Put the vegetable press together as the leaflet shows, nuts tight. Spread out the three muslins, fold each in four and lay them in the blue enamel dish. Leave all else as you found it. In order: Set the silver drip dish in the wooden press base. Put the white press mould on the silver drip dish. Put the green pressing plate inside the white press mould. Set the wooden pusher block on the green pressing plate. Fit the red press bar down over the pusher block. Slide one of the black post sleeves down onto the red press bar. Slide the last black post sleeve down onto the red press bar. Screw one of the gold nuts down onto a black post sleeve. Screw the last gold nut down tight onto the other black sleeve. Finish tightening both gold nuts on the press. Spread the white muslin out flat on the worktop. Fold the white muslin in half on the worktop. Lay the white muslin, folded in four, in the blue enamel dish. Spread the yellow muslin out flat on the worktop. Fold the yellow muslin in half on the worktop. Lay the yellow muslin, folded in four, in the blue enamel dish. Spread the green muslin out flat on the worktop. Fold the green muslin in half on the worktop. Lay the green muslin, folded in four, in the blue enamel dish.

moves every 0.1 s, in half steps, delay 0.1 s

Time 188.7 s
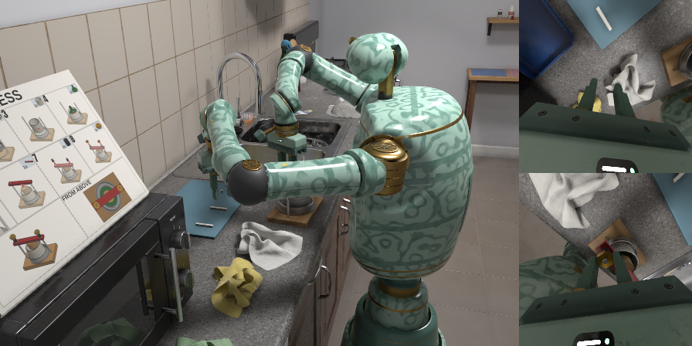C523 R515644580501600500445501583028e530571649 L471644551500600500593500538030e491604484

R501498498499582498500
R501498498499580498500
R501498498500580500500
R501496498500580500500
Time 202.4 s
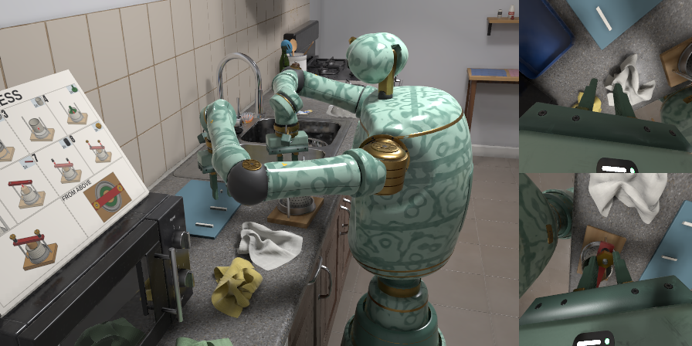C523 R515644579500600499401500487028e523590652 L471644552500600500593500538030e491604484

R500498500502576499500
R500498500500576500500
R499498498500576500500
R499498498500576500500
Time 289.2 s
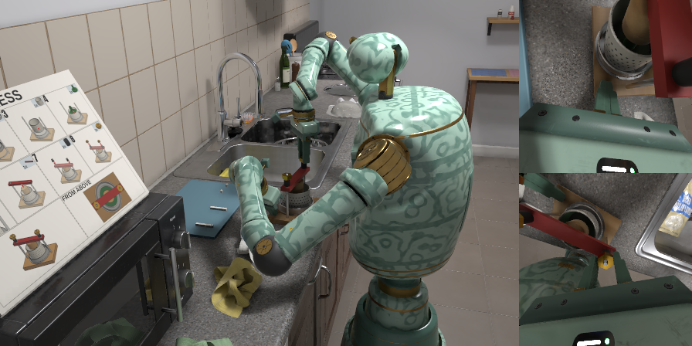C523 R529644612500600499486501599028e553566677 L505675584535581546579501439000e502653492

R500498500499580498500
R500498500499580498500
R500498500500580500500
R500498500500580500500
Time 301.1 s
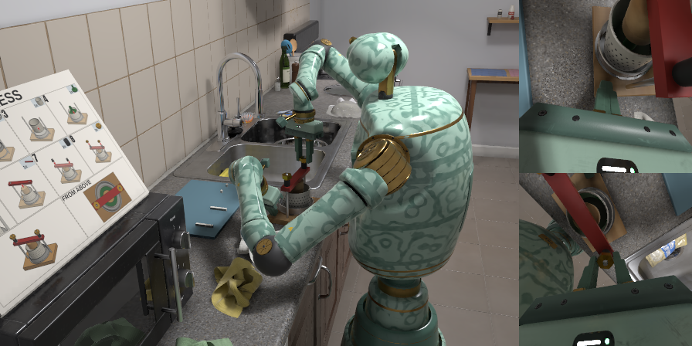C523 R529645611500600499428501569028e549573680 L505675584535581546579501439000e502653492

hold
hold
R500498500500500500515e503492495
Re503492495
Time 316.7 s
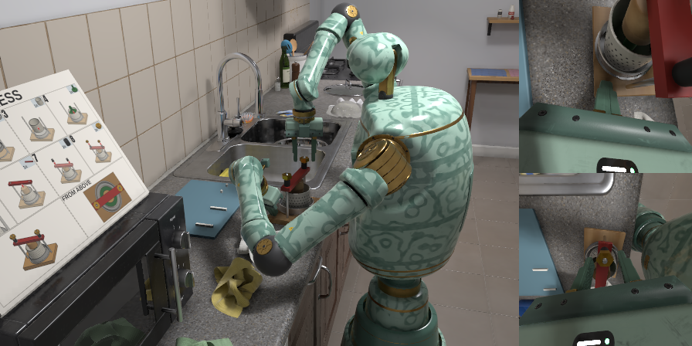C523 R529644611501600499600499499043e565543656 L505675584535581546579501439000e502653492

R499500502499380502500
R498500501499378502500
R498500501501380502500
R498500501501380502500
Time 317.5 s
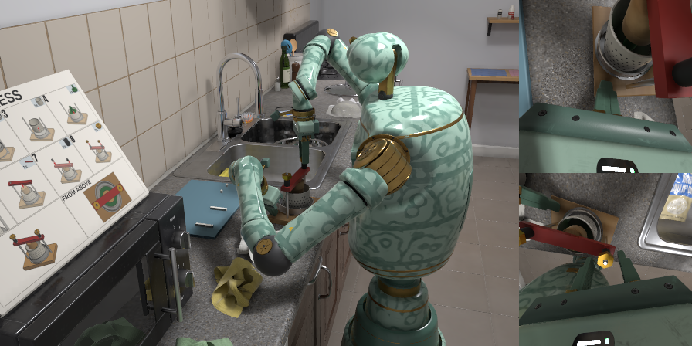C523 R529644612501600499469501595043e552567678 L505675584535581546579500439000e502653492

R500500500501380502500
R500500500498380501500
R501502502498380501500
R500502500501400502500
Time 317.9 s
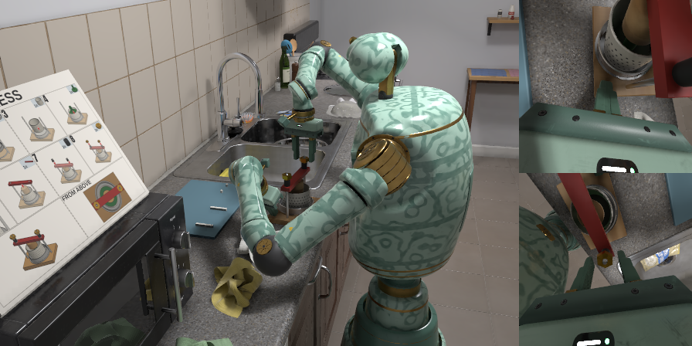C523 R529644612501600499411502546043e549575681 L505675584535581546579500439000e502653492

R500500500501448502500
hold
R502500499
hold
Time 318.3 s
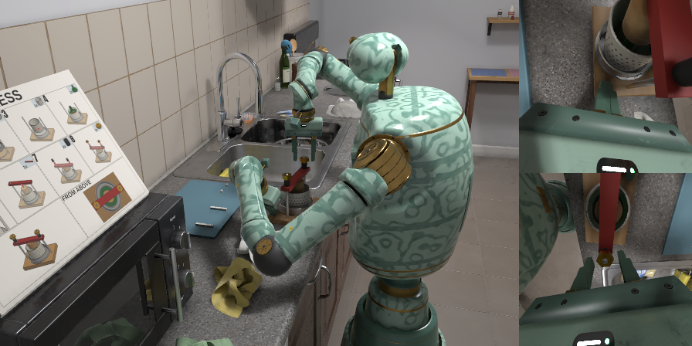C523 R529644612501600499401501513043e547580682 L505675584535581546579501439000e502653492

hold
hold
R498500501500500500493
hold
R500500500500500500493
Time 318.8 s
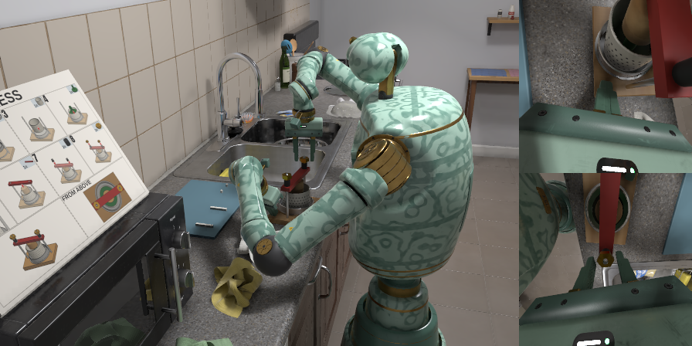C523 R529644612501600499401501513036e547580682 L505675584535581546579501439000e502653492

hold
R500500500500500500493
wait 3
R500500500500500500493
R500500500500500500504
hold
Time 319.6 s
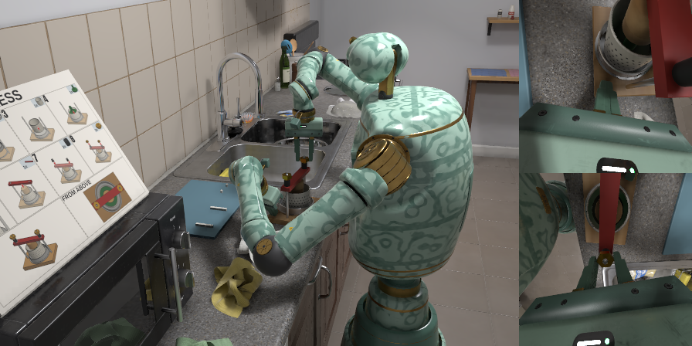C523 R529644612500600499401501513029e547580682 L505675584535581546579501439000e502653492

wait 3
R500500500499514498500
R499500498501546498500
R499500498501570498500
R499498498500578500500
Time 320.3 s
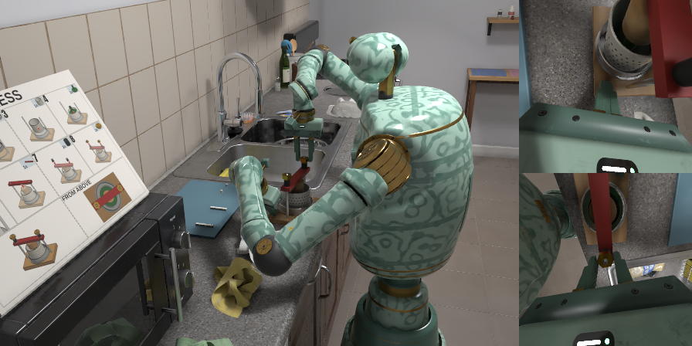C523 R529644612501600500409501541028e548577681 L505675584535581546579501439000e502653492

R500498500499578498504
R500498500499580498504
R500500500500474500504
hold
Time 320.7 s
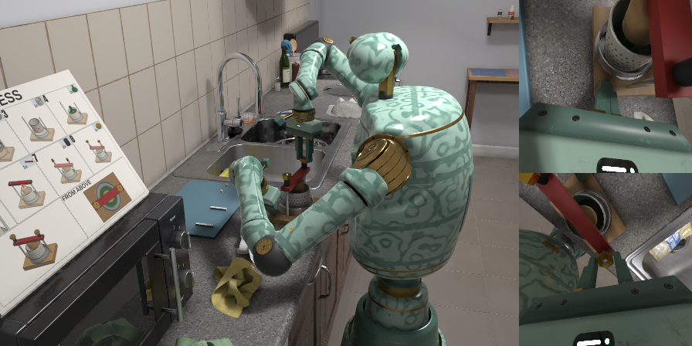C523 R529644612500600500425500566030e549573680 L505675584535581546579501439000e502653492

hold
hold
hold
R500500500500500500514
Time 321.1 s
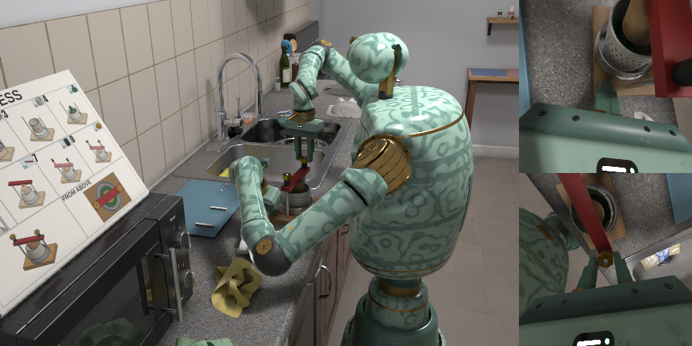C523 R529644612501600499417501557029e549575681 L505675584535581546579501439000e502653492

hold
hold
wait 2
R500500500500478500500
R498500501500436500500
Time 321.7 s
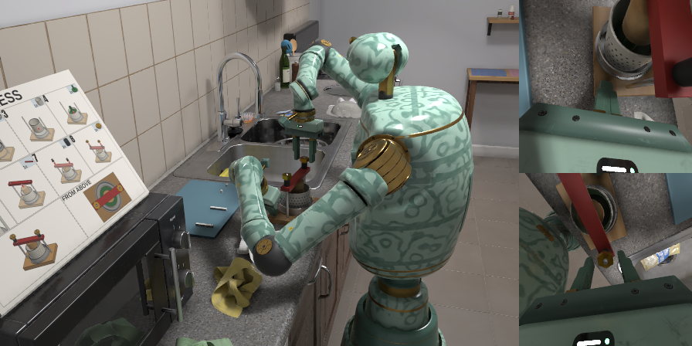C523 R529644612501600500417501555043e549575681 L505675584535581546579501439000e502653492

R498500501501400502500
R498500501499388502500
R500500500498386501500
R500500500500406500500
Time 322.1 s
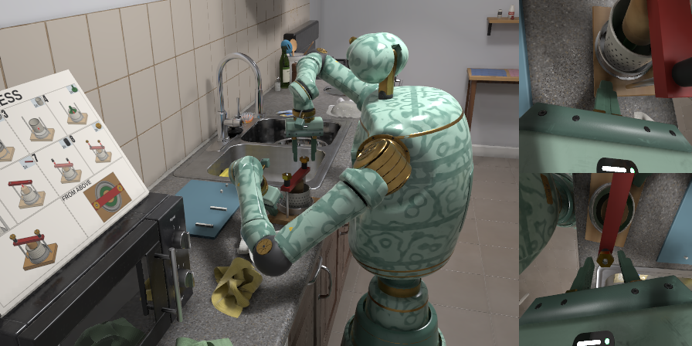C523 R529644612500600499401500488043e546582682 L505675584535581546579500439000e502653492

R498500501501450502500
hold
R500500500
hold
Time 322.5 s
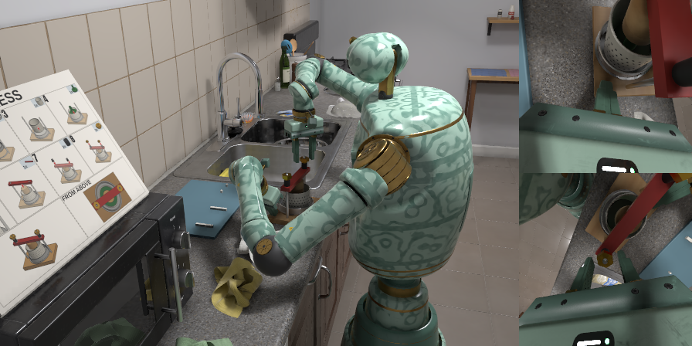C523 R529644612500600499410500457043e545587683 L505675584535581546579501439000e502653492

hold
R500500500500500500493
hold
R500500500500500500493
hold
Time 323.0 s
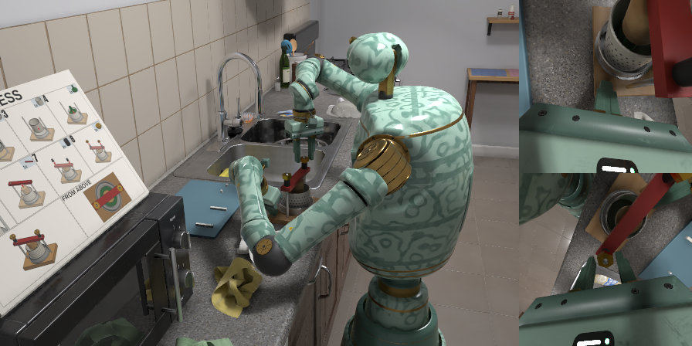C523 R529644612500600499410500457036e545587683 L505675584535581546579501439000e502653492

R500500500500500500493
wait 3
R500500500499500498493
R500500500499500498504
hold
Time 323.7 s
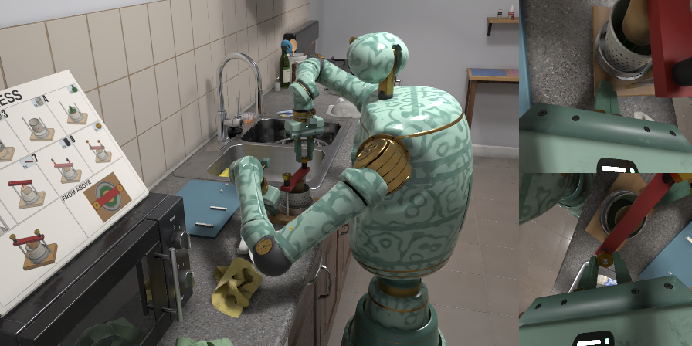C523 R529644612500600499410500456028e545587683 L505675584535581546579501439000e502653492

hold
R500500500500502500500
hold
R500500500500500500500
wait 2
R500500500500504500500
R500500500500512500500
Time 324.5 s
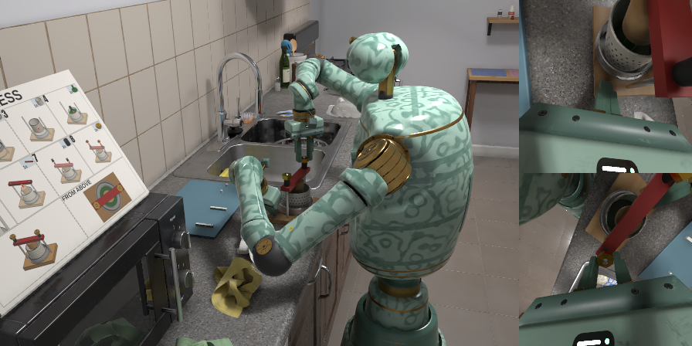C523 R529644612500600499410500457028e545587683 L505675584535581546579500439000e502653492

R500500500500520500500
R500498500500524500500
R500498500500524500500
R500498500500518500500
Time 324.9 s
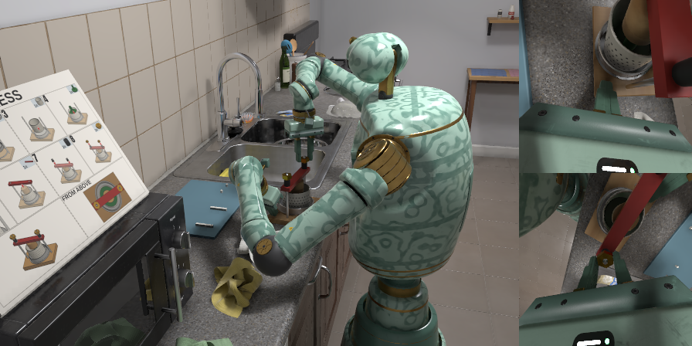C523 R529644612500600499405500469028e545585683 L505675584535581546579500439000e502653492

R500500500500498500500
hold
hold
hold
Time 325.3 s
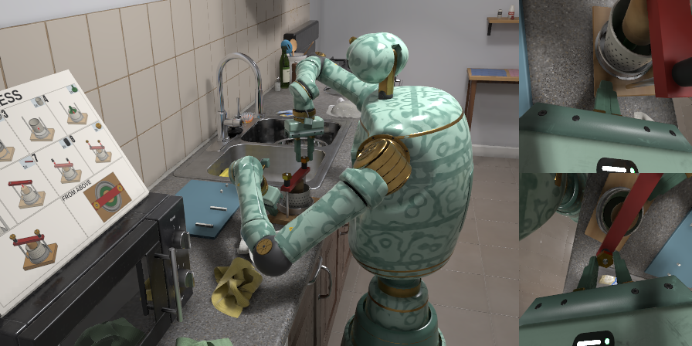C523 R529644612500600499405500470028e545585683 L505675584535581546579500439000e502653492

hold
R500500500500500500516
hold
hold
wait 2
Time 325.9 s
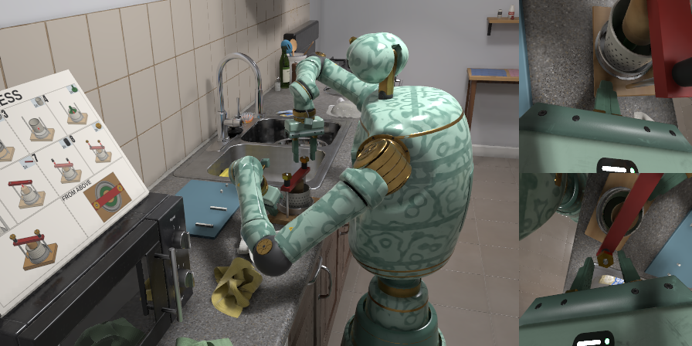C523 R529644612500600499405500470044e545585683 L505675584535581546579501439000e502653492

hold
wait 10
R500484500 L500494500
R498470501500500500494 L497476497496498501510
R496464507496504499500 L486454487493492504509
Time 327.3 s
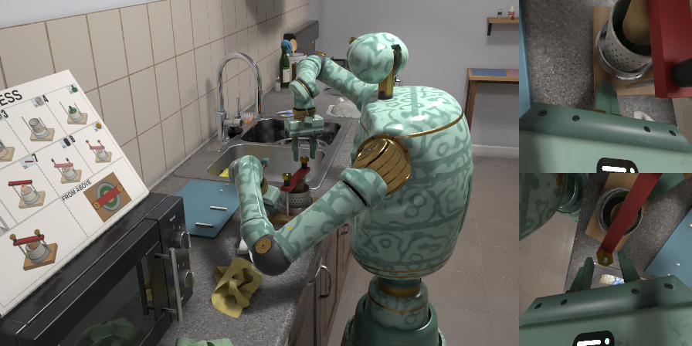C523 R529641612500600499405499470038e546583683 L505673584535582545580500439010e501651492

R490468517491506498493 L473444476487486507505
R478482535489508497500 L460444467484484510500
R468496550488510495493 L455448462482482511508
R465506555486510495500 L463452468482480509500
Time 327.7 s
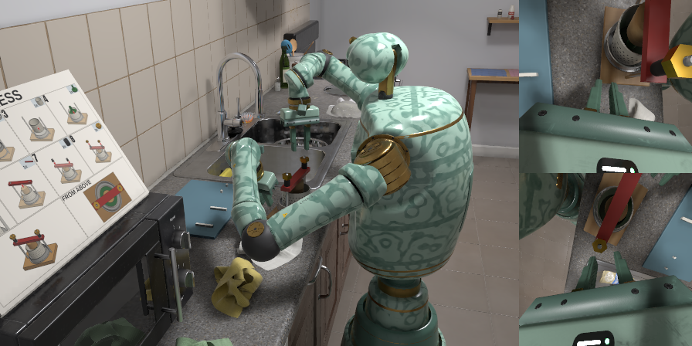C523 R526637617501600493403500475024e551584687 L499662578526588541585500447022e496642490

R464508553487510497493 L478452479481478507505
R471512541483512498500 L491450490481476507500
R480518526479512497494 L498450494481476507505
R487530514476512496500 L505454497481476505500
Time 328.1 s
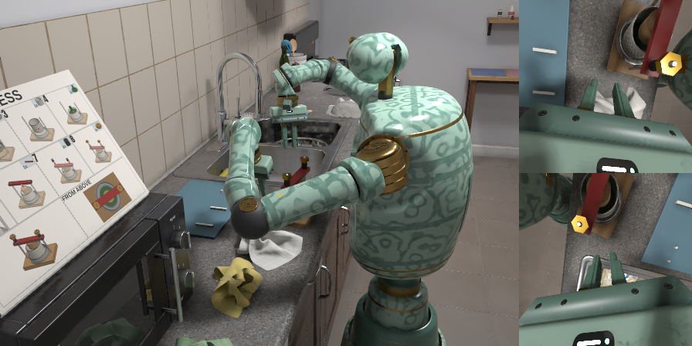C523 R519639627503598480401500483011e559592695 L494652574514594532593498463032e491627489

R490540509475512498497 L507454494479474506506e486430524
R493548504475510498500 L509458494481476505500
R494554502475510498495 L511460495481476505505
R496558499475510498500 L513468495481474505500
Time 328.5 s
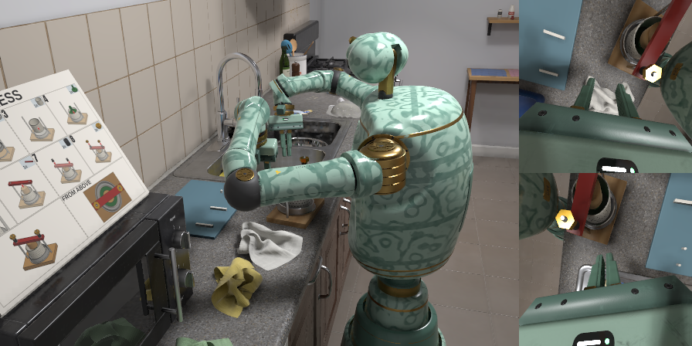C523 R516648628504592462400500490000e565603700 L496643573506598519598498480043e488612493

R498556494477510498500 L515474496481474505500
R503556481481506499500 L530482503484474502500
R510556466487502499500 L544486509485474500500
R514550457492500500500 L556492516489474499500
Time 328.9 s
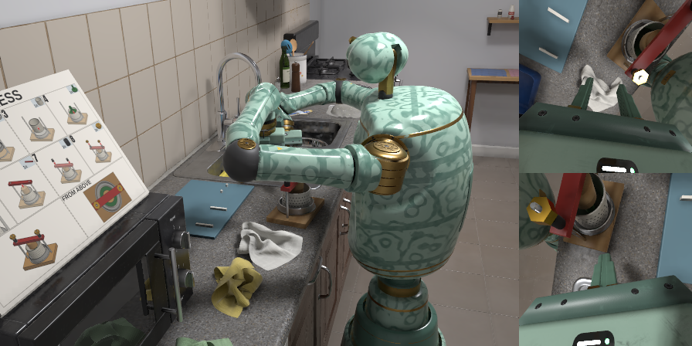C523 R516660625503585448400501496000e570612702 L500638573501600506600499500043e488598499

R515544453492500500500 L564494523492476500500
R514534457 L559496522494480500500
R510522468496500501500 L544498517496486499500
R506512482 L525498508498494499500
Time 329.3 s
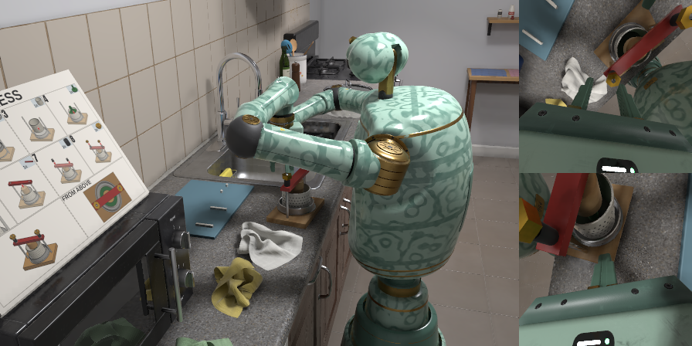C523 R519669616503583444400501496000e568618701 L512637578500600500599500517043e490588508

hold
hold
L500500500
R502500499
R502504499
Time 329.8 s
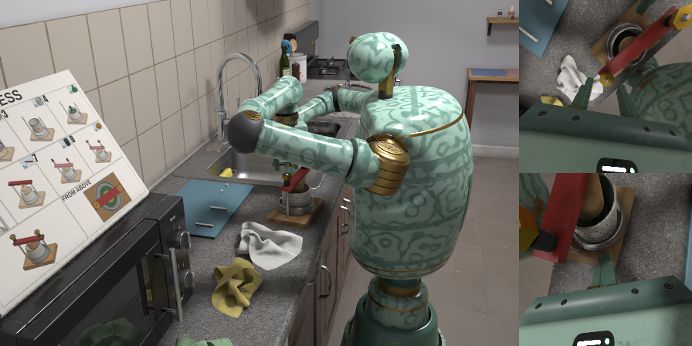C523 R519670615503582443400500496000e567619700 L514637578500600499598500518043e490586511

R502506499
R500508500
R500508500
R500508500
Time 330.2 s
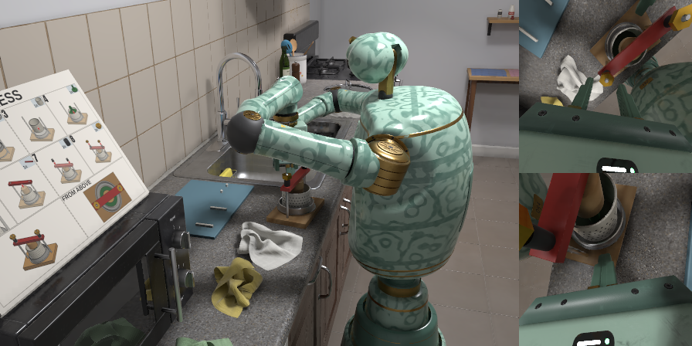C523 R519672615503582443400500496000e567620700 L514637578500600499598500518043e490586511

R502506499
R502506499
R500506500
R500506500
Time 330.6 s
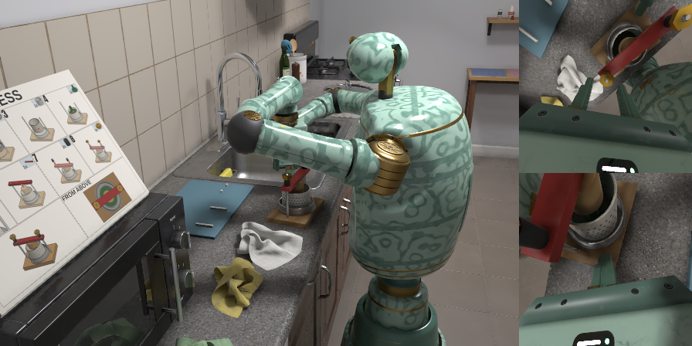C523 R519673615503582443400500496000e567621700 L514637578500600499598500518043e490586511

R502504499
R502504499
R500504500
R500504500
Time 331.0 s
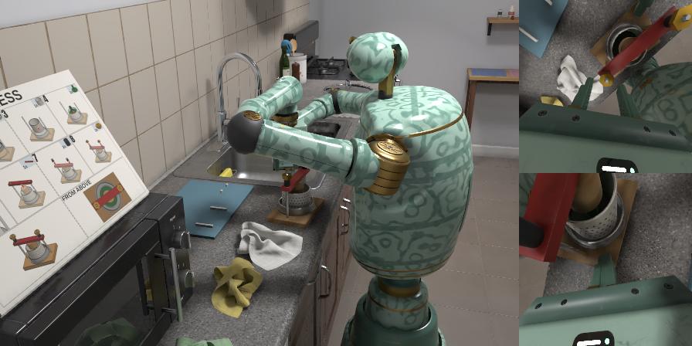C523 R519674615503582443400500496000e567621700 L514637578500600499598500518043e490586511

R500506500
R500500500
hold
hold
hold
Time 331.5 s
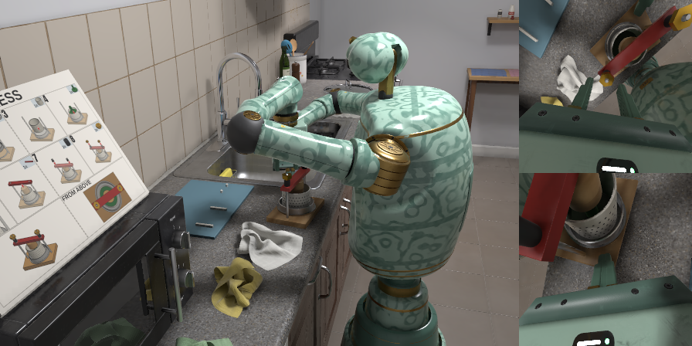C523 R519674615503582443400500496000e567622700 L514637578500600499598500518043e490586511

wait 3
R502502499
R502506499
R502510499
R502512499
hold
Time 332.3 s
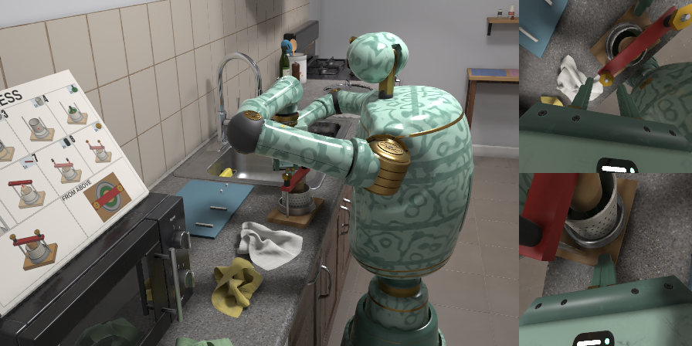C523 R519674615502582442400500496000e567622700 L514637578500600499598500518043e490586511

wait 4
R502514499
hold
R502512499
hold
hold
L500506500
L501512502500500500497
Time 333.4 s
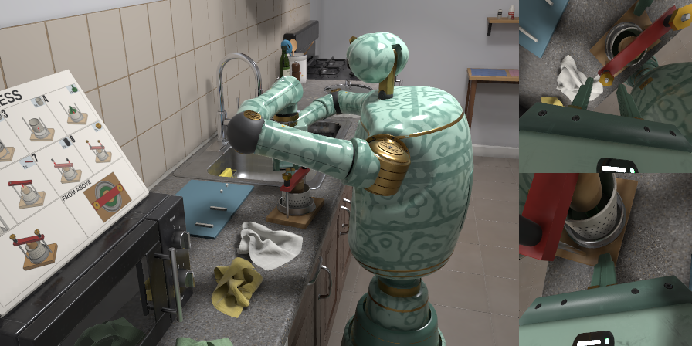C523 R519674615502582442400500496000e568622700 L514637578500600499598500518043e490586511

L501522502
L501526502
L502524501
L502516501502500501500
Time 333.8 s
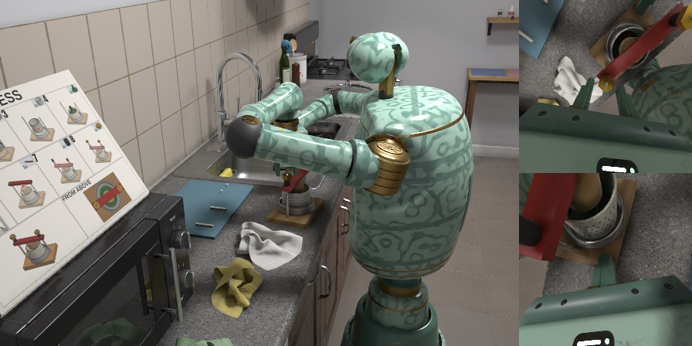C523 R519674615502582442400500496000e568622700 L515642578500600499598500518040e489589511

L500508500
L498502501500500500500
L500500500
hold
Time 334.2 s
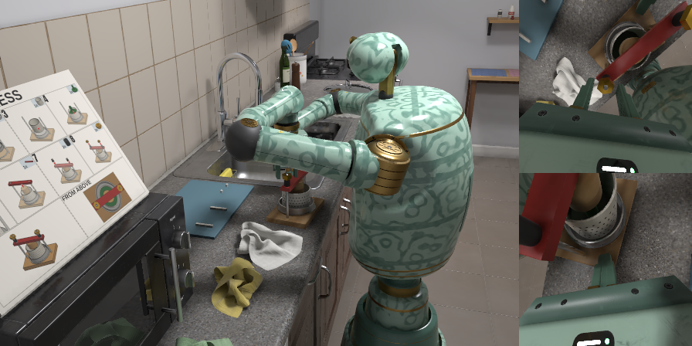C523 R519674615502582442400500496000e568622700 L515643578500600500598500518040e489590511

L500500500
L500500500500500500493
hold
L500500500500500500493
hold
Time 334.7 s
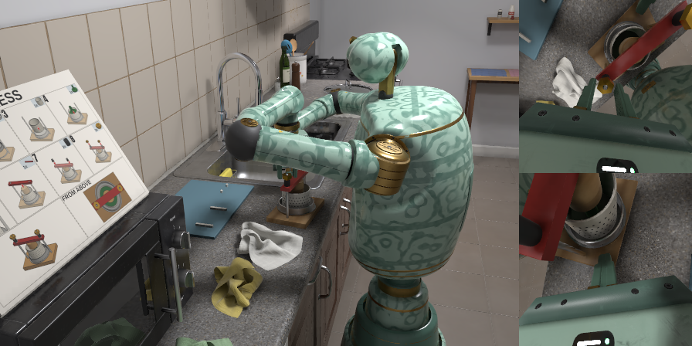C523 R519674615502582442400500496000e568622700 L515643578500600500598500518033e489590511

L500500500500500500493
hold
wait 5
L500500500500506500500
L500500500500520500500
